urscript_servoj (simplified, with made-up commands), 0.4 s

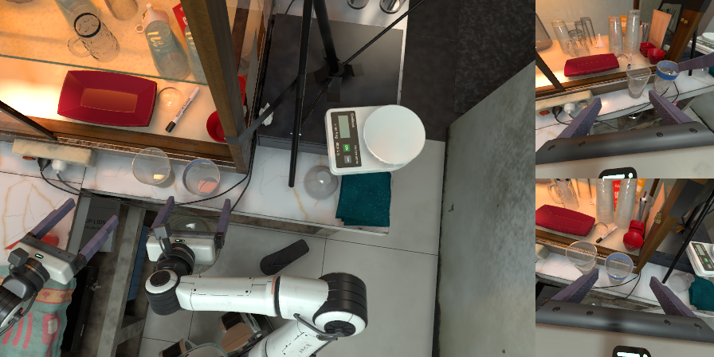R joints -11 141 48 127 -79 86 -83, 419 -284 209, 56 -43 -71, -55 -83 7, 119. L joints 132 30 -117 105 -70 24 -154, 532 -55 184, 46 -69 -55, -77 -62 14, 110. Torso joints 369. Camera 225 -353 1136, 18 -10 -98, -50 -87 0
right: servoj([-0.1950, 2.4675, 0.8385, 2.2140, -1.3770, 1.5034, -1.4478])
right: rq_move(18)
left: servoj([2.3005, 0.5214, -2.0350, 1.8270, -1.2237, 0.4192, -2.6857])
left: rq_move(36)
set_torso([0.369])

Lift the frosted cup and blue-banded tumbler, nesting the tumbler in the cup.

right: servoj([-0.3344, 2.5412, 0.8835, 2.2603, -1.5416, 1.5493, -1.1838])
left: servoj([2.1335, 0.4083, -2.0597, 1.7940, -1.7893, 0.1783, -2.3350])
